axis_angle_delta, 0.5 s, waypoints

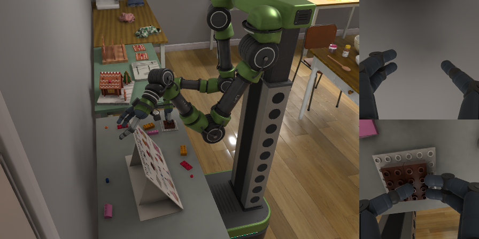R 342 -237 767, 0 0 -100, -8 -100 0, 15, tips 0 -16 128, 12 16 130, -12 16 131. L 617 291 1159, 71 0 -71, 6 100 6, 70, tips 0 44 145, 12 -43 146, -12 -43 146. Base. Camera 616 1192 1843, -19 -79 -59, -97 23 0

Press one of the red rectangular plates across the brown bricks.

right position: -0.1 0.0 2.3; gripper: 2.0; thumb: 0.0 -0.2 0.1; index: 0.0 0.2 0.0; middle: 0.0 0.2 0.0
left position: 0.0 0.0 0.0; gripper: 7.1; thumb: 0.0 0.0 0.0; index: 0.0 0.0 0.0; middle: 0.0 0.0 0.0
base: 0.0 0.0 0.0
